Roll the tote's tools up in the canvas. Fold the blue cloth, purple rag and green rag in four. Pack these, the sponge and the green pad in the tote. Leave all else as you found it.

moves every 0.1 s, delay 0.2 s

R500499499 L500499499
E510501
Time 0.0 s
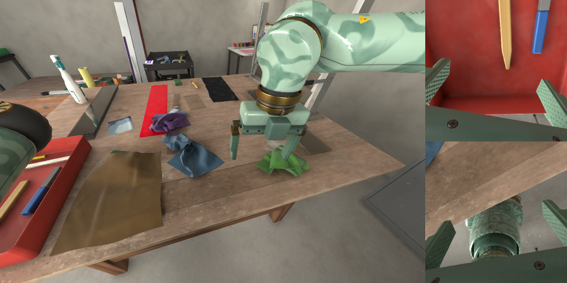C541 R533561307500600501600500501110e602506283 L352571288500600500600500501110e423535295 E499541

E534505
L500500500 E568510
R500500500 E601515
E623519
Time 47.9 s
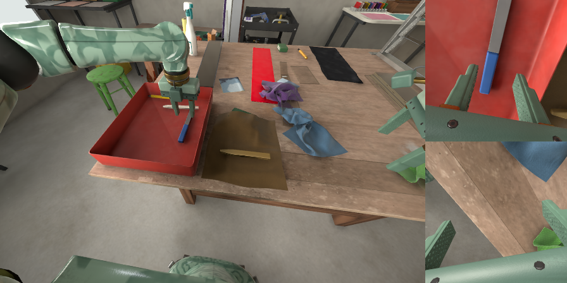C552 R610568298500600500547500588110e641532236 L479589348500600500599500485045e421524306 E508552

hold
hold
hold
hold
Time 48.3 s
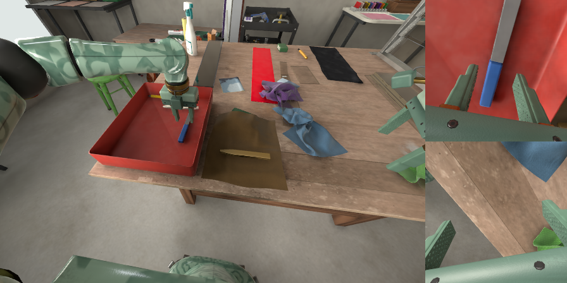C552 R610568298500600500547500588110e641532236 L479594348500600500599500486045e422527307 E508552

L500503499
L500507500501500500497
L500511500
L501514500
L501515500500500499500
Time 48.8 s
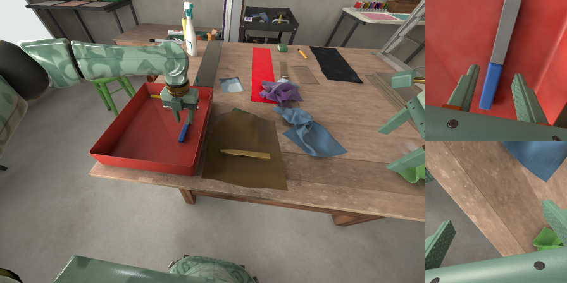C552 R610568298500600500547500588110e641532236 L479596348500600501599500486042e422527307 E508552

L501515500
L500512500
L500509500500500500497
L500504500500500500497
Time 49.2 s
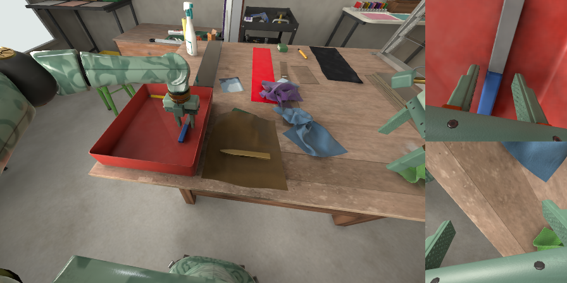C552 R610568298500600500547500588110e641532236 L480603348500600500599500486042e422532307 E508552

hold
hold
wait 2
L500500499500500500494
hold
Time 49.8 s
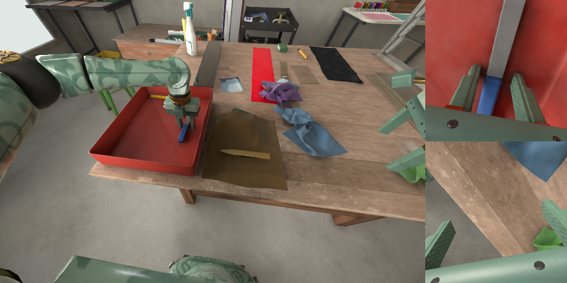C552 R610568298500600500547500588110e641532236 L480604348500600500599500486039e422533307 E508552

L500499499500500500494
L500499500
L499499500500500500494
hold
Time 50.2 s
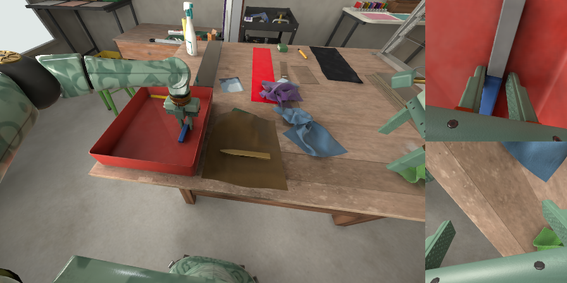C552 R610568298500600500547500588110e641532236 L480604348500600500599500486027e422533307 E508552

L500500499500500500494
hold
hold
hold
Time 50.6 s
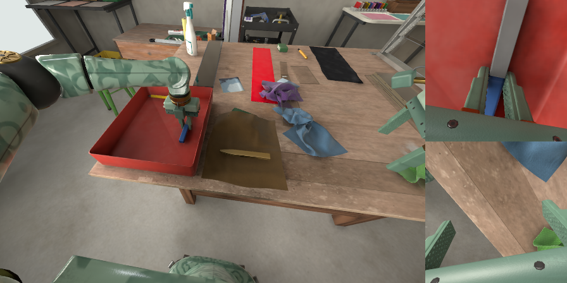C552 R610568298500600500547500588110e641532236 L480604348500600500599500486020e422533307 E508552

L500499500501500500494
hold
hold
L499500500500500500500
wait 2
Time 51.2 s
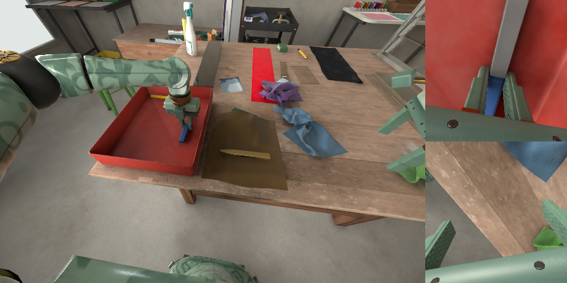C552 R610568298500600500547500588110e641532236 L480604348500600500599500486020e422532307 E508552

hold
L500490499
L500479499
L500465499
L501456499
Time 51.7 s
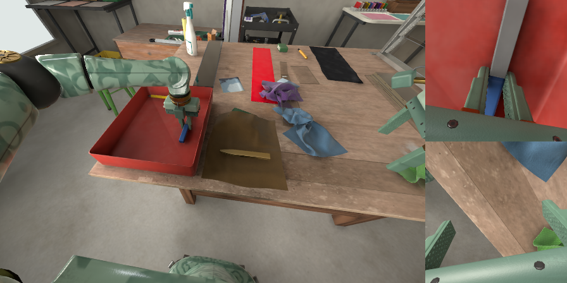C552 R610568298500600500547500588110e641532235 L480603348500600500599500486020e422532307 E508552

L505453497
L509456495499501501500
L512469493499508501500
L513483493500515500500
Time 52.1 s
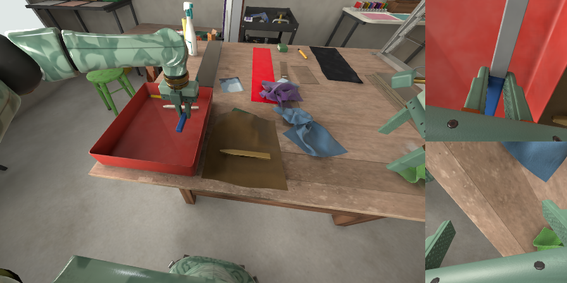C552 R610568298500600500547500588110e641532236 L480587348501600501599500486020e422523306 E508552

L514492492500519500500
L515495491500519500500
L517497490500519500500
L519498490500519500500
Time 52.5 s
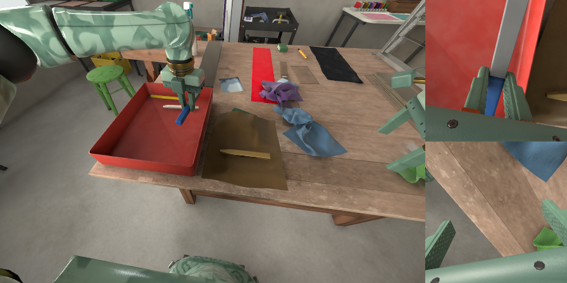C552 R610568298500600500547500588110e641532236 L486578345500600500594500465020e426519307 E508552

L520498490500519500500
L520499489500519500500
L519499489500519500500
L519499489500519500500
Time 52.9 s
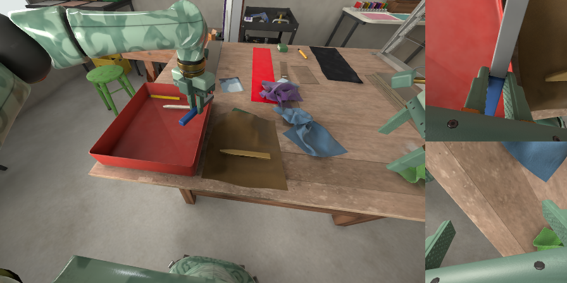C552 R610568298500600500547500588110e641532236 L493577341500600500583500444020e430520308 E508552

L519498490500519500500
L519498489500519500500
L519498489500519500500
L520499489500519500500
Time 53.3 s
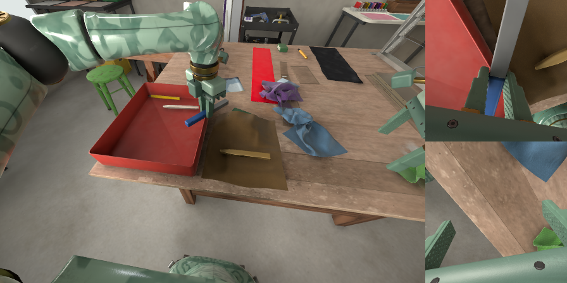C552 R610568298500600500547500588110e641532236 L501577337500600500564500423020e435521309 E508552

L520500490500519500500
L519501491500519500500
L520503491500519500500
L523504490501519499500
